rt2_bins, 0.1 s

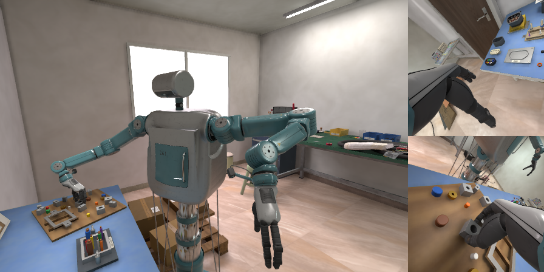R 284 -532 42, 0 0 -100, -17 99 0, 19, tips 15 23 124, 16 71 125, 6 44 67. L 373 499 248, 0 0 -100, -86 -50 0, 96, tips 15 12 123, 21 -106 124, 4 -106 125. Base. Camera 821 598 606, -85 -50 -19, -50 86 -2

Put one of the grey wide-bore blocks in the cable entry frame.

0 128 128 140 128 128 128 243 128 128 128 128 128 128 128 128 128 128 128 128 128 128 128 0 128 128 128 128 128 128 128 128 128 128 128 128
